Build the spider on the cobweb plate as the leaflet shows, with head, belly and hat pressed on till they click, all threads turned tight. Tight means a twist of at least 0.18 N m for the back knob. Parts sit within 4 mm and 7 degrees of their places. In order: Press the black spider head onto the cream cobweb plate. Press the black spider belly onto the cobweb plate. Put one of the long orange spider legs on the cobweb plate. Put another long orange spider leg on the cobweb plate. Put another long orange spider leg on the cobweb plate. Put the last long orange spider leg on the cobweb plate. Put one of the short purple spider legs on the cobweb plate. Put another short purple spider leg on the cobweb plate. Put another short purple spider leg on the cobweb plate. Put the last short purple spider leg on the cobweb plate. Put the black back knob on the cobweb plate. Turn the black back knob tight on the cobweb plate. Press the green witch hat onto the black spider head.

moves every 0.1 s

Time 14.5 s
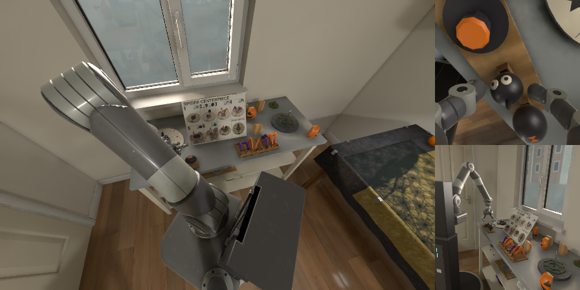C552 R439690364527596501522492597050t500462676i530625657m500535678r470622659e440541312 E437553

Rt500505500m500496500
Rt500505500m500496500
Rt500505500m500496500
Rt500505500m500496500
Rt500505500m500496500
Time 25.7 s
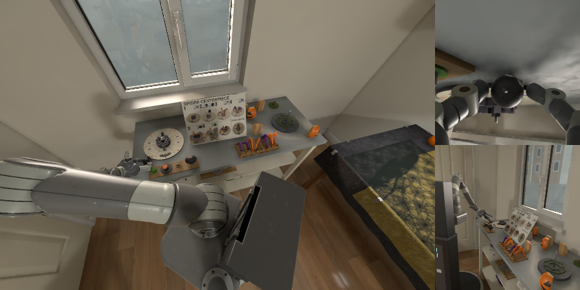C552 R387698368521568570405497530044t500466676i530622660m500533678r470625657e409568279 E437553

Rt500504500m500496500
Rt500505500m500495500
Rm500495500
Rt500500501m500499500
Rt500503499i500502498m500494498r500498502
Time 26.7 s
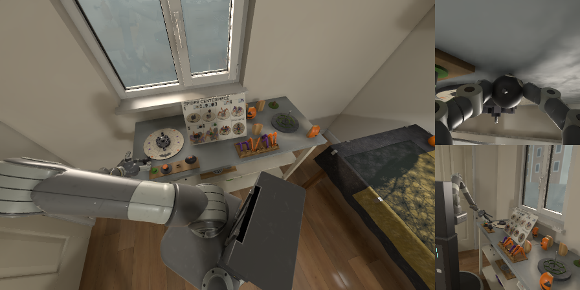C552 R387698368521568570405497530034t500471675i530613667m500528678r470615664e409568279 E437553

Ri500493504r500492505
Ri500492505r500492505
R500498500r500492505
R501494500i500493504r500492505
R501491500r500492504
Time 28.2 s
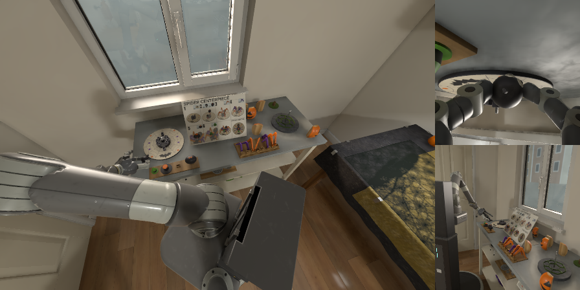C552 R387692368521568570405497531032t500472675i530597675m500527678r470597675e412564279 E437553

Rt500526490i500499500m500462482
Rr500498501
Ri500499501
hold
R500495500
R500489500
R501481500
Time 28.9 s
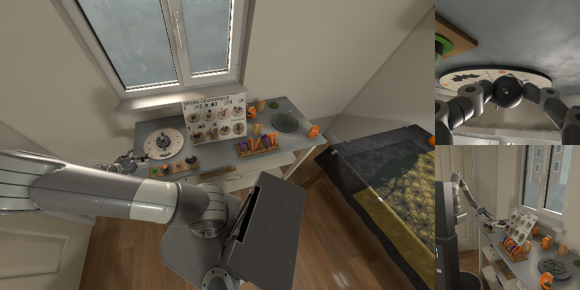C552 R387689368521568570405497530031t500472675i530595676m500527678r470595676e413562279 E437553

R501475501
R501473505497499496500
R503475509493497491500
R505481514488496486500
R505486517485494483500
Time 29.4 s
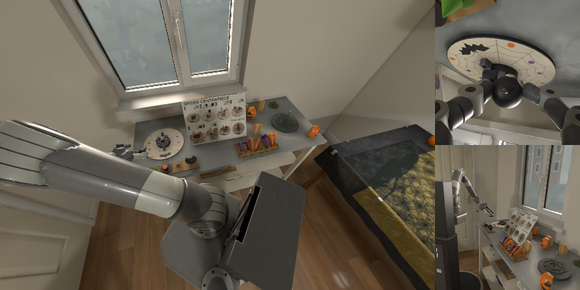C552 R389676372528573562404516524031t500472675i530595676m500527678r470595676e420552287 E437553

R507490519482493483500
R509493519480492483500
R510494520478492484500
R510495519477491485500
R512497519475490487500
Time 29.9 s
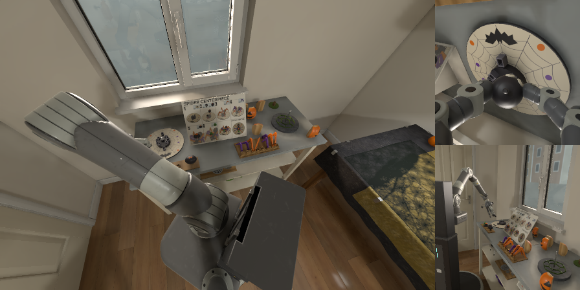C552 R394673382544582537413549494031t500472675i530595676m500527678r470595676e425553308 E437553

R513497519473489489500
R514498519472488491500e511515545
R515499519472488493500e513517545
R517500518471488495500e515521546
R517501517470488498500e516523544
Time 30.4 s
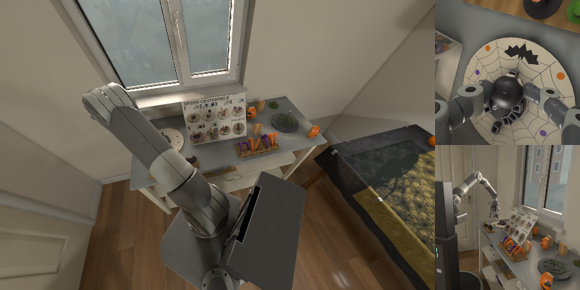C552 R403672391551586501428544447031t500472675i530595676m500527678r470595676e431562332 E437553

R517502517471489501500
R515505514475490503500
R513507511479491503500
R509510508485494503500
R506514505492497502500
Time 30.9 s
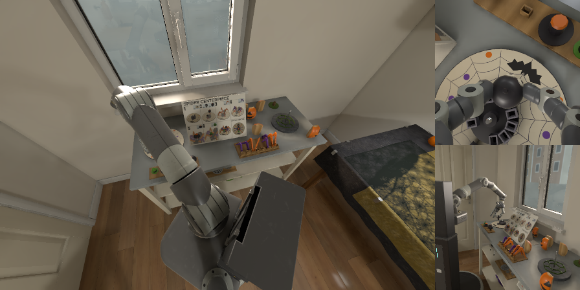C552 R409676397549584475437515424031t500472675i530595676m500527678r470595676e436574348 E437553

R503513502496498501500
R500508500499499500500
R500504500
hold
hold
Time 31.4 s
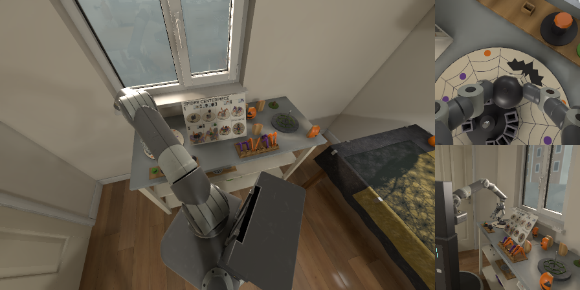C552 R410679397549583474438513423031t500472675i530595676m500527678r470595676e436578350 E437553

R501504499
R501508498500500501500
R501509499499500501500
R501509500499500501500
R501509499
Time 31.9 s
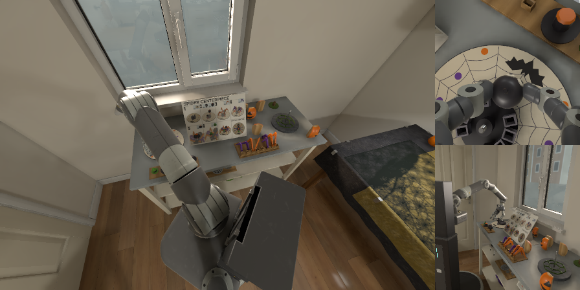C552 R410683397548584474438512423031t500472675i530595676m500527678r470595676e436579351 E437553

R501508499500500501500
R500506499
R500504500
R500503500
R500503500
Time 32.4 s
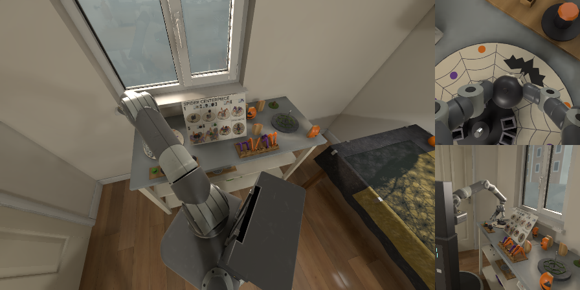C552 R410686396548584474437511423031t500472675i530595676m500527678r470595676e436580351 E437553

R500504500
R500505500
R501505500
R501504500
hold
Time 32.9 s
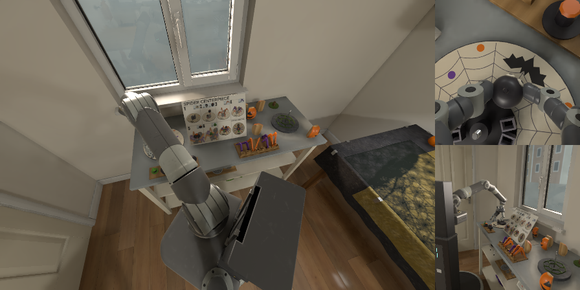C552 R410688396548584474437511423031t500472675i530595676m500527678r470595676e436581352 E437553

hold
R500501500
R500502500
R500504500
R501506499
R501508499
R501509499
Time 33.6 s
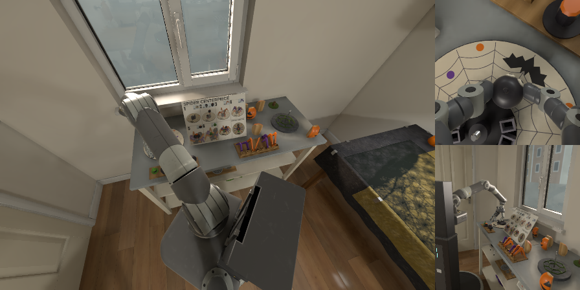C552 R410689397547584474437511423031t500472675i530595676m500527678r470595676e436582352 E437553

R501510499t500524491m500461482r500499500
R502509499
R502510499
R502511499499500500500
hold
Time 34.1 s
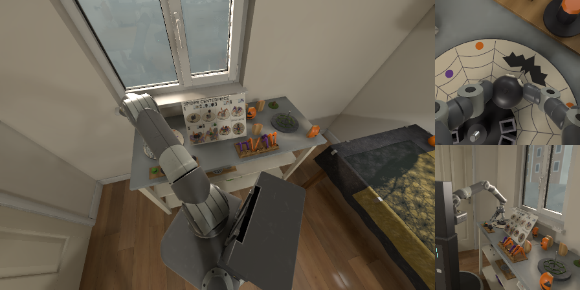C552 R410690397547584474437511423031t500472675i530595676m500527677r470594676e436583353 E437553

R502511498
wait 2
R502508499
R501506499
R501503499
R500501499
R500500500
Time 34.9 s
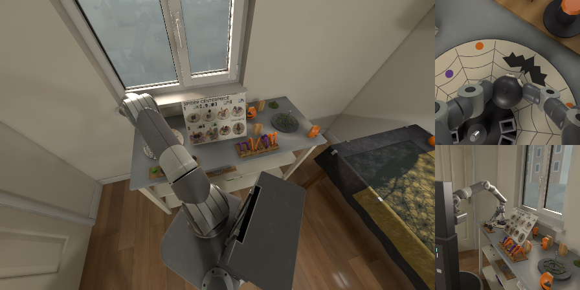C552 R410690396547584474438511423031t500472675i530595676m500526677r470594676e436582352 E437553

R500499500
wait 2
Rt500513496m500480493
Rt500499500m500499500
Rt500498500m500501500
Rt500497500m500502500
Rt500497500m500503500
Rt500494500i500508496m500506500r500509496
Rt500494500i500517491m500506500r500519490
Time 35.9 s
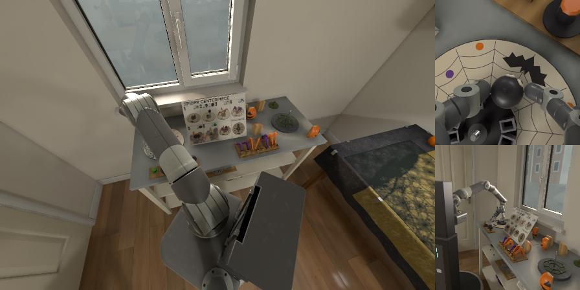C552 R410689396547584473437511423040t500467675i530596676m500531678r470595675e436582352 E437553

Ri500521487r500518490
Ri500519487r500516490
Rr500513490
Ri500509492r500511492
Ri500505496r500507494
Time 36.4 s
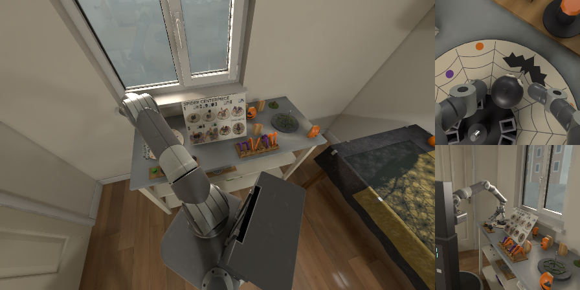C552 R410689396547584473437511423049t500463675i530620661m500535678r470621660e436582352 E437553

Ri500505496r500504497
hold
Rr500504497
R500497500t500491500m500509500r500502498
R500492500t500483500m500517500
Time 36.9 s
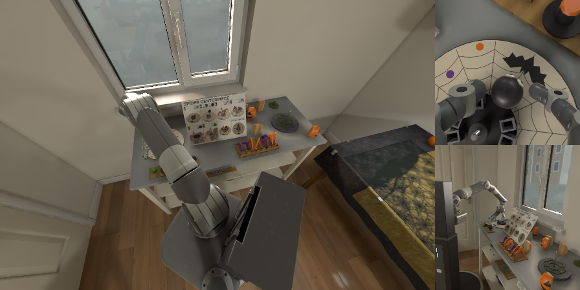C552 R410688396547584473437511423056t500460676i530624657m500539678r470624658e436582352 E437553

R502486498501502500500t500483500m500517500
R506480496503505499500r500502498
R512476493506510497500
R519474488509517496500r500503497
R526475483512524495500
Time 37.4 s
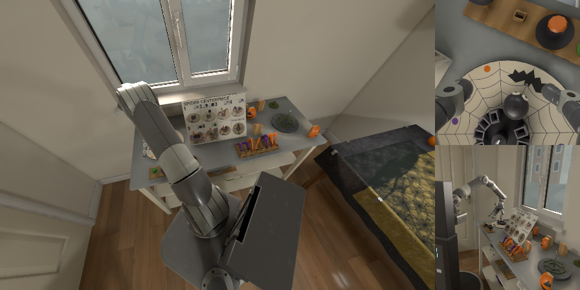C552 R417677392545585474423522440085t500445676i530625657m500553678r470622659e440569347 E437553

R531475480515530494500
R532478479517533494500
R531481479517535493500
R530485480516536493500
R528490482516536493500
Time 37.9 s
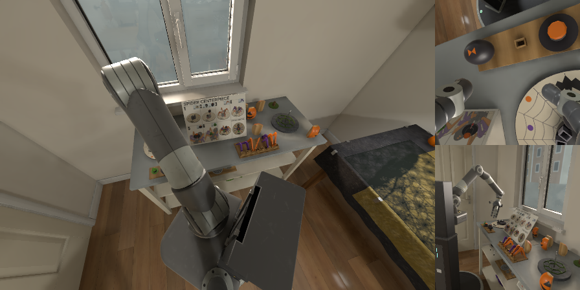C552 R434666381538589475410542509085t500445675i530625657m500553678r470622659e450547334 E437553

R526494483516536493500
R524497484515536493500
R522500485514536493500
R520502487514537493500
R519504489514536493500
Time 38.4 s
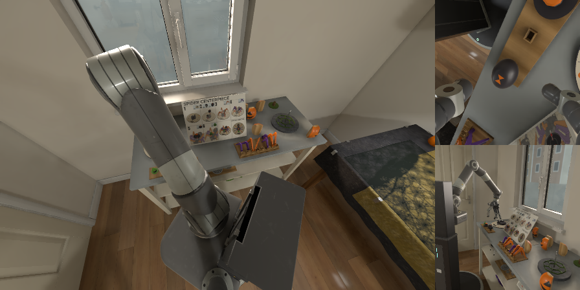C552 R447666373532591476447539576085t500445675i530625657m500553678r470622659e455538323 E437553

R518506490514537493500
R516508491513537494500
R514508493513537494500
R513509495513537494500
R511510497513537494500
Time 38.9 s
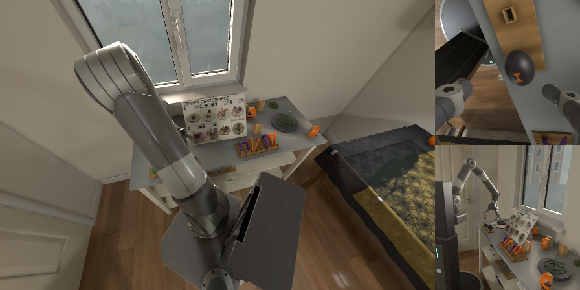C552 R455671369527594478517517597085t500445675i530625657m500553678r470622659e455535318 E437553

R510511499512537495500
R509512500511536495500
R508512501510533496500
R506510503509529497500
R505509503507523497500
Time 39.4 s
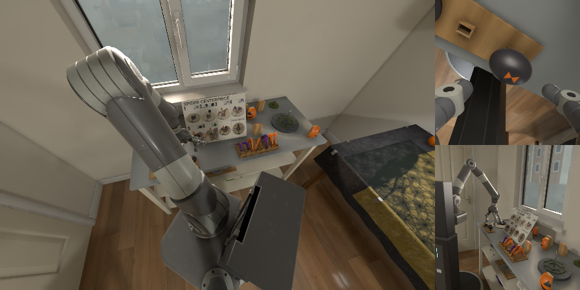C552 R459677370521596481573497568085t500445675i530625657m500553678r470622659e451537318 E437553

R504508503505518498500
R502506502504513499500
R501504502502508499500
R500502501501504499500
R500501500
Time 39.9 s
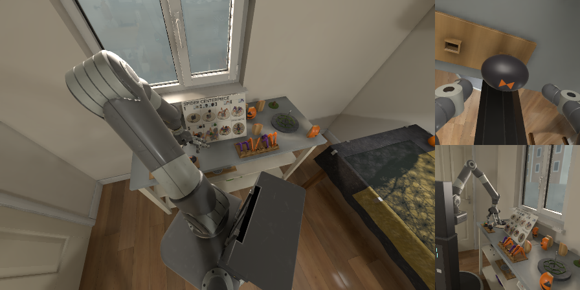C552 R460680371520596482584492553085t500445675i530625657m500553678r470622659e449539318 E437553

hold
hold
hold
R500502500
R500505499
R501508499
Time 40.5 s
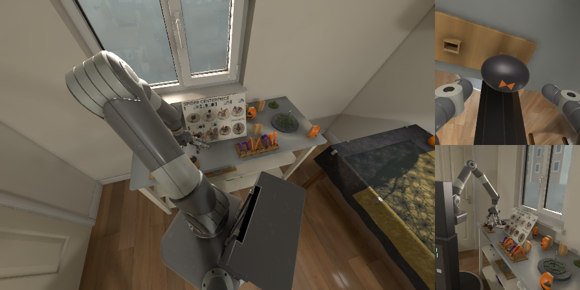C552 R460681370520596482584492554085t500445675i530625657m500553678r470622659e448539319 E437553

R501510499
R500510499
R500510499
R501509500
R501508500
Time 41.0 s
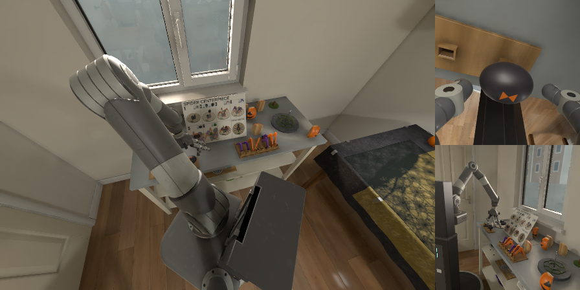C552 R460686370520596482584492554085t500445675i530625657m500553678r470622659e446542322 E437553

R500505500
R499503500
hold
hold
hold
Rt500505500m500495500r500503497
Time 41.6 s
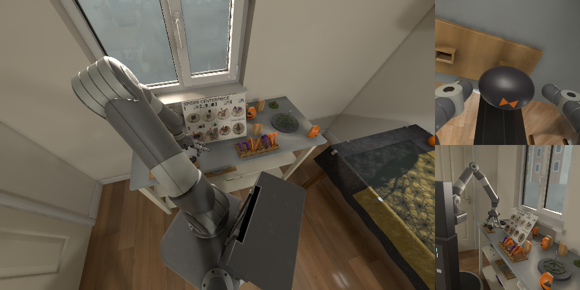C552 R460688370520596482584492554085t500445675i530625657m500553678r470622659e445543323 E437553

hold
Rt500505500m500495500
Rt500505500m500495500r500503497
Rt500505500m500495500
Rt500505500m500495500
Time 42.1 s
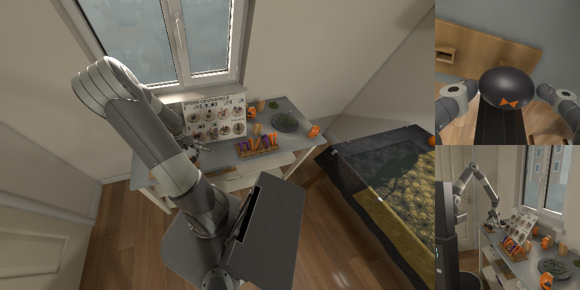C552 R460688370520596482584492554071t500452676i530625657m500546678r470621660e445543323 E437553

Rt500505500m500495500
Rt500505500m500495500
Rt500500501m500499500
Rt500509499i500497502m500486498r500502498
Rt500519496i500494505m500470492r500499501
Rt500528493i500493506m500459487r500495504
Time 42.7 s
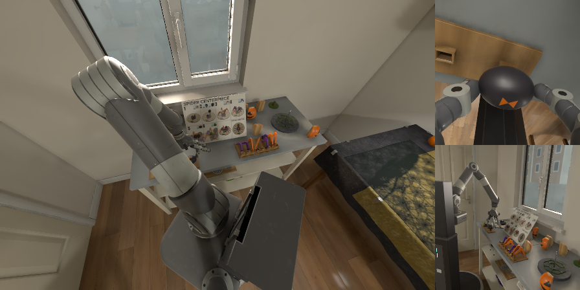C552 R460688370520596482584492554063t500455676i530622659m500541678r470620661e445543323 E437553

Ri500492506m500461487r500493506
Rt500528493i500492506m500459487r500492506
Ri500492506r500493505
Ri500492505r500495503
Ri500492505
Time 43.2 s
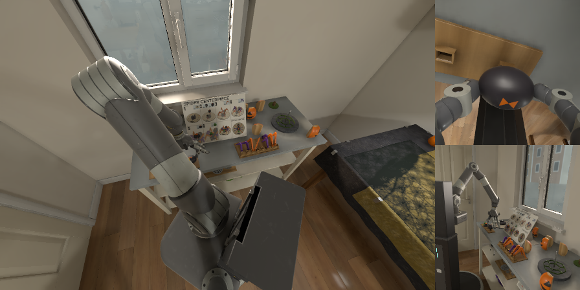C552 R460688370520596482584492554061t500456675i530611668m500541678r470607671e445543323 E437553

R500497500i500492505r500501499
R500493500i500492505
R500485500i500492504e510490493
R500475500
R498466503500497501500
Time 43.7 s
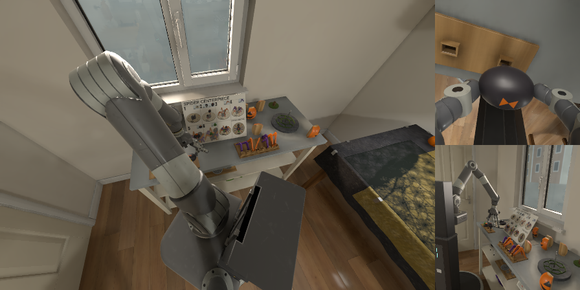C552 R460681370520596482584492554061t500456675i530598675m500541678r470603673e449539319 E437553

R492462509500493501500i500496501
R484459517500487501500
R476458525500481502500
R471459531500476502500
R466462535500472502500
